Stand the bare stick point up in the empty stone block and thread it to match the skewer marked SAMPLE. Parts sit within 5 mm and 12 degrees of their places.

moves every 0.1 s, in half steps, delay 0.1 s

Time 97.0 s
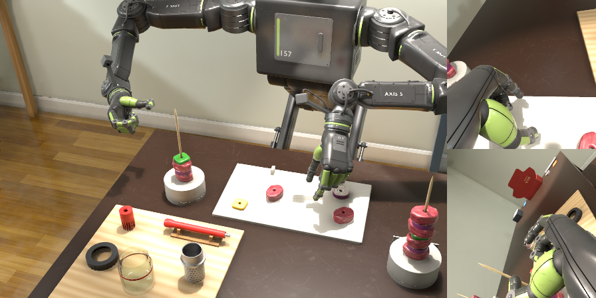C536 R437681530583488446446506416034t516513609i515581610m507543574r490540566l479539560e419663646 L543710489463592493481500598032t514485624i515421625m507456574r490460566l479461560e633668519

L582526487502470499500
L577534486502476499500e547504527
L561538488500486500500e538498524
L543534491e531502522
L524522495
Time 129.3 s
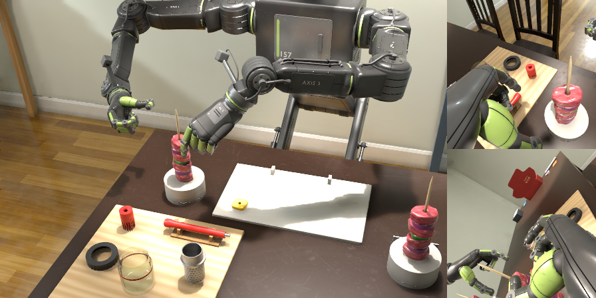C536 R437682530583488446446506416034t516513609i515581610m507543574r490540566l479539560e419664647 L477681498478593530579500561053t515500624i515407625m506456574r490460566l479460559e582652513

L547464476e536478496
L533474484
L517488493500500500500
hold
hold
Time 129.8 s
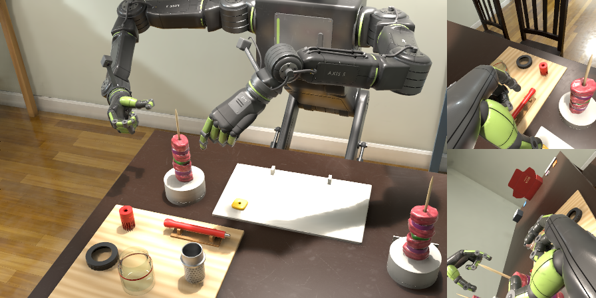C536 R437682530583488446446506416034t516513609i515581610m507543574r490540566l479539560e419663646 L486673493478593530579500561053t515500624i515407625m506456574r490460566l478460559e588649512

hold
hold
hold
hold
hold
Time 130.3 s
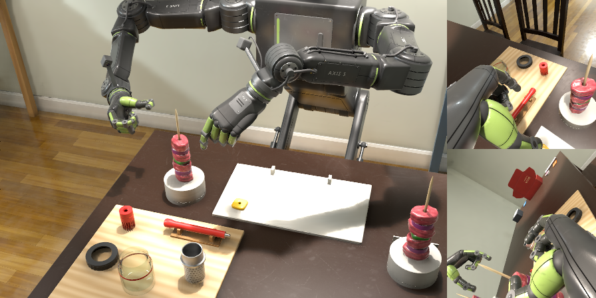C536 R437682530583488446446506416034t516513609i515581610m507543574r490540566l479539560e419663646 L486674493478593530579500561053t515500624i515407625m506456574r490460566l478460559e588649512

hold
hold
hold
hold
hold
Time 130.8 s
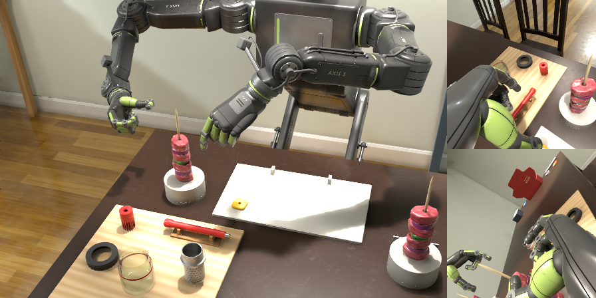C536 R437682530583488446446506416034t516513609i515581610m507543574r490540566l479539560e419663646 L486674493478593530579500561053t515500624i515407625m506456574r490460566l478460559e588649512

done
